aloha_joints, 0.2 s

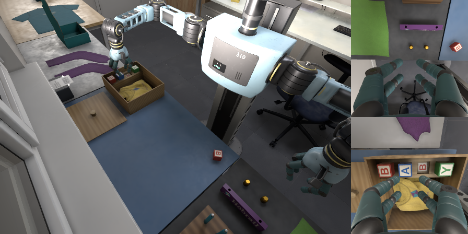R joints 96 103 -92 116 -90 93 20, 342 -467 118, 1 -1 -100, -99 11 -1, 37, tips 19 -27 131, 19 26 131, -19 26 131, -19 -26 131. L joints 101 93 -78 119 -79 110 -69, 348 406 222, 1 0 -100, -11 -99 0, 26, tips 19 21 131, 19 -21 131, -19 -21 131, -19 21 131. Torso joints 597. Base. Camera 741 259 716, -48 -41 -78, -69 73 4
[1.768, 1.629, -1.368, 2.072, -1.382, 1.916, -1.208, 0.23, 0.019, 0.021, 0.131, 0.019, -0.021, 0.131, -0.019, -0.021, 0.131, -0.019, 0.021, 0.131, 1.667, 1.791, -1.608, 2.032, -1.577, 1.627, 0.348, 0.33, 0.019, -0.027, 0.131, 0.019, 0.026, 0.131, -0.019, 0.026, 0.131, -0.019, -0.026, 0.131, 0.597, 0.000, 0.000, 0.000]

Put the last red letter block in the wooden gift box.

[1.768, 1.629, -1.368, 2.072, -1.382, 1.916, -1.207, 0.23, 0.019, 0.020, 0.131, 0.019, -0.021, 0.132, -0.019, -0.021, 0.132, -0.019, 0.021, 0.131, 1.670, 1.790, -1.600, 2.036, -1.571, 1.639, 0.353, 0.33, 0.019, -0.027, 0.131, 0.019, 0.026, 0.131, -0.019, 0.026, 0.131, -0.019, -0.026, 0.131, 0.597, 0.000, 0.000, 0.000]
